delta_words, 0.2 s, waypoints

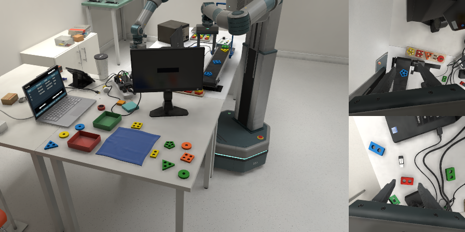R -258 915 2109, 0 100 0, 75 0 -66, 78. L 194 693 1789, 0 100 0, -100 0 0, 78. Base. Camera 970, 0 54 84, 100 0 0

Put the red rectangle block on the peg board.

R right 1 down 10 near 1 ccw 2 L right 0 B500500500
